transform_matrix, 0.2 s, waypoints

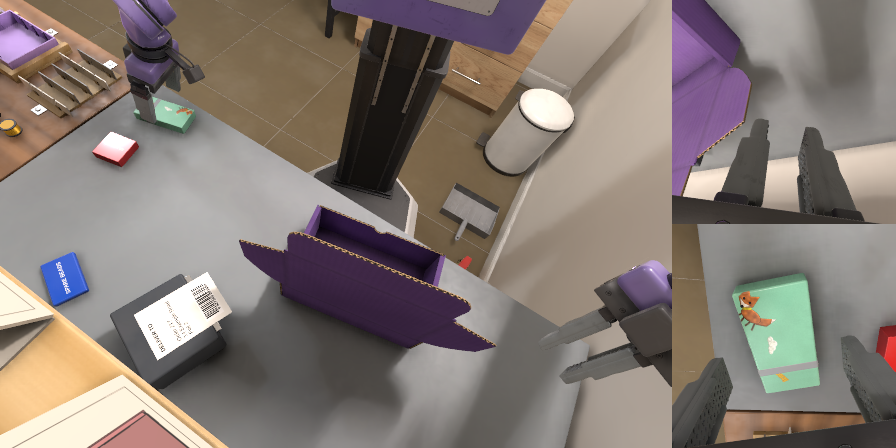R 270 -470 55, -1 -20 -98, 100 -7 0, 86. L 630 221 241, 30 -35 -89, 79 61 3, 26. Base. Camera 748 -55 618, -47 -1 -88, -23 97 12
right matrix: 0.066 0.998 -0.011 0.270 0.978 -0.067 -0.195 -0.470 -0.195 0.002 -0.981 0.055; gripper: 0.086
left matrix: -0.534 0.789 0.305 0.630 0.709 0.614 -0.346 0.221 -0.460 0.031 -0.887 0.241; gripper: 0.026
base: 0.000 0.000 0.000

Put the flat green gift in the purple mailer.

right matrix: 0.066 0.998 -0.011 0.270 0.979 -0.066 -0.195 -0.474 -0.196 0.002 -0.981 0.030
